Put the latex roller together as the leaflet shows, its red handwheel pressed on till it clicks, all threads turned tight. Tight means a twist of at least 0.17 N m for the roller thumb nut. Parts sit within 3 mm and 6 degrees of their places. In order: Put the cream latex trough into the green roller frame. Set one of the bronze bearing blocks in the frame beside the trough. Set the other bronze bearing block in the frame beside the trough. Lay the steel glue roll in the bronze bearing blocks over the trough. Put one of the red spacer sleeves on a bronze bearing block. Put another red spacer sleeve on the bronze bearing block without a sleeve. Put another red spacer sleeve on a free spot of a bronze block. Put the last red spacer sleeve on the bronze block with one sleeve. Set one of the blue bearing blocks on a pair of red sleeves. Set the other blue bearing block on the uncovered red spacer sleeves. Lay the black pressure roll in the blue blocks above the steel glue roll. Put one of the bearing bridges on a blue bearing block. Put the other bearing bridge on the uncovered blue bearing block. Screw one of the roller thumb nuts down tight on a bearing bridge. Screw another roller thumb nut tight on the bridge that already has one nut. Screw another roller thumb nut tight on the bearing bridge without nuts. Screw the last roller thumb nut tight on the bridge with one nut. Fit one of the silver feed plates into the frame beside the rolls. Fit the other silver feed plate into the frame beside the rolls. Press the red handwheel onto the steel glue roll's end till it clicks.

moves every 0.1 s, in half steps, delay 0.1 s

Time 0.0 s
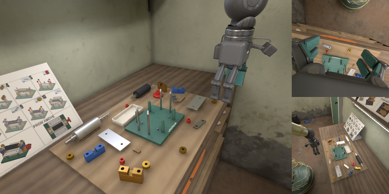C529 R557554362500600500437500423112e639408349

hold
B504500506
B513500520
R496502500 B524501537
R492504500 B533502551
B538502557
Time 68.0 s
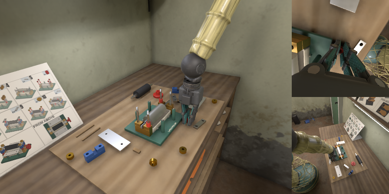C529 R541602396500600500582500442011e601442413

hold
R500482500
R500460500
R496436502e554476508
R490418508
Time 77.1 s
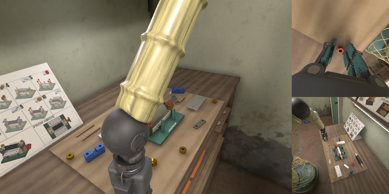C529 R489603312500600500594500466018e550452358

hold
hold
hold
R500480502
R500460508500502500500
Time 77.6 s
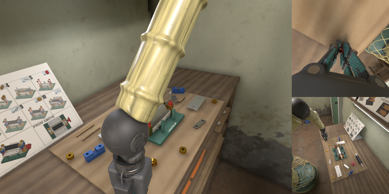C529 R489601313500600500594500466012e551451359

R502450534500508500500e532474539
R503450564500514500500e540476556
R500452584498518500500e543474558
R500454590500520498500e546476556
R502456588500520498500e546480554
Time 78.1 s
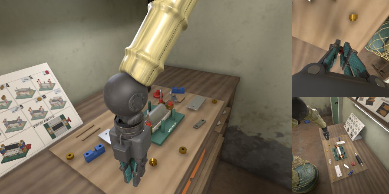C529 R489588330500600499589500454012e562444372

R502454590500518500500
R502454592500520500500
R502456592502520498500
R500456592502520498500
R500456590500520500500
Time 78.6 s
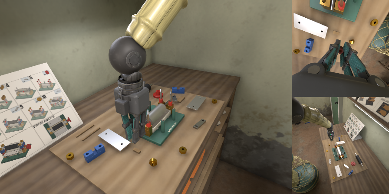C529 R489576355500600499578499438012e574438385

R502454590500520500500e544490542
R502456590502520500500e540492540
R500460588502520500500e537494532
R501470578500518498500
R500496550500510498500
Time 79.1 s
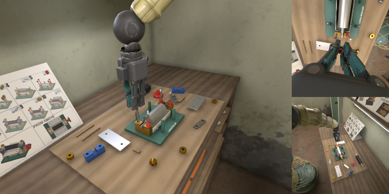C529 R489565379500600499566499425012e585437395

R499520524502504500500
R500526506
R500514500
R500504500
hold
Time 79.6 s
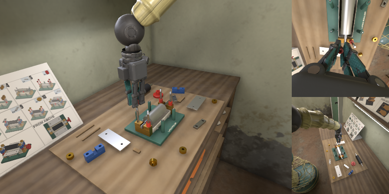C529 R489569382500600500564500423012e584439396

hold
hold
hold
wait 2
R500508498
R500516498
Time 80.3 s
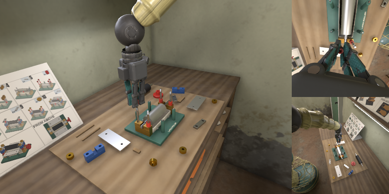C529 R489570382500600500564500423012e584439396

R500518500
R500518500
R500530500
R500538500
R500528500
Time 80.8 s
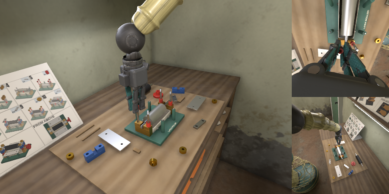C529 R489577382500600500564500423012e580442396

hold
hold
hold
R500520498
R500540498
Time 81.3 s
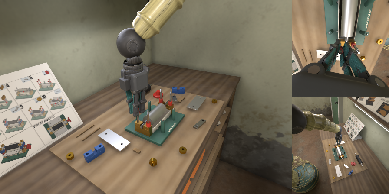C529 R489580382500600500564500423012e579443396

R500544500
R500536498e484520505
R500524498e490514506
R500514500
R500506500
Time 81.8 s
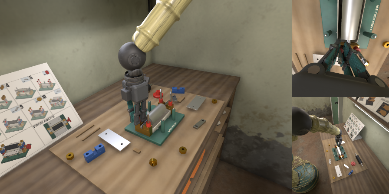C529 R489588382500600500564500423012e575448397

hold
R500500498
hold
R500500498500500500510
R500500500500502500508
hold
R500502498500500500500
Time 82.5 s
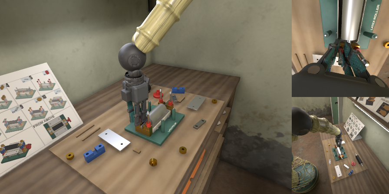C529 R489588382500600500564500423020e575448397

hold
hold
R500484498
R500462498
R498434500
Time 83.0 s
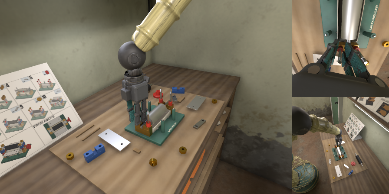C529 R489585382500600500564500423020e577445396

R496418496500500500503
R475424483500498500500
R453444468500498500506e489494481
R436486455500496500500
R426520449500496500504
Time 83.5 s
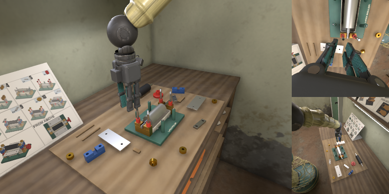C529 R480569376500600500565500424026e577441392

R422536447500496500500
R424540447500496500503
R424540447500494502500
R426540449
R434546453500496502503e441558465
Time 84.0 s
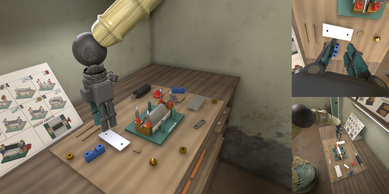C529 R459579361500600500568500427033e558455380

R446550462e451558474
R467548479
R486540491
R498526498
R502516500
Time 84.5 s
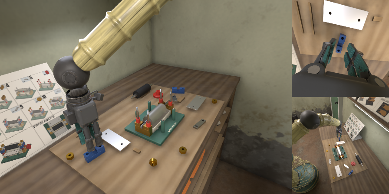C529 R451590356500600500569500428036e550465376

hold
R500502500
hold
hold
R500514502500498500500
R500530502
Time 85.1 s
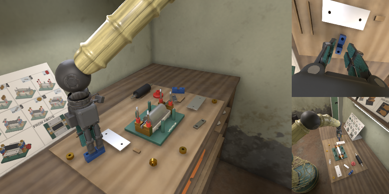C529 R451592356499600500570500428036e549466376

R500536500
R500532500
R500522500
R500512500
hold
